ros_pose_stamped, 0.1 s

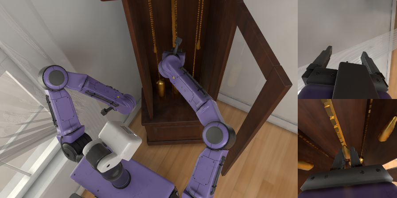R 669 111 1093, 80 29 -53, 33 -94 -1, 21. L 370 362 918, 16 81 -57, -38 -48 -79, 94. Camera -5 -259 1994, 37 34 -86, 52 -85 -11
right_pose: {position: {x: 0.6686, y: 0.1115, z: 1.0930}, orientation: {x: -0.864, y: -0.143, z: -0.475, w: 0.087}}
right_gripper: {position: 0.0212}
left_pose: {position: {x: 0.3704, y: 0.3620, z: 0.9178}, orientation: {x: -0.859, y: 0.213, z: 0.019, w: 0.465}}
left_gripper: {position: 0.0940}

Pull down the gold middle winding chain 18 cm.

right_pose: {position: {x: 0.6741, y: 0.1124, z: 1.0322}, orientation: {x: -0.872, y: -0.142, z: -0.463, w: 0.074}}
right_gripper: {position: 0.0007}
left_pose: {position: {x: 0.3707, y: 0.3621, z: 0.9179}, orientation: {x: -0.860, y: 0.212, z: 0.019, w: 0.463}}
